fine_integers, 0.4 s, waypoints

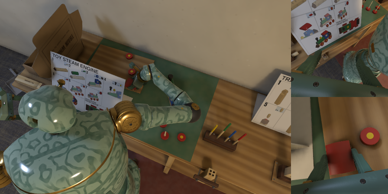R 408 -370 30, 38 38 -84, 71 -71 1, 57. L 369 143 218, -5 -71 -70, -100 7 0, 84. Base. Camera -233 -185 1131, 42 -18 -89, -40 -91 -1
40834,-37010,3028,-26125,-10886,-7660,5689,36944,14339,21803,16833,-18120,7072,8400,0,0,0

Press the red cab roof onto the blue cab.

39900,-37790,3629,-26444,-10345,-7743,4691,36931,14343,21808,16833,-18120,7074,8400,-1,3,0
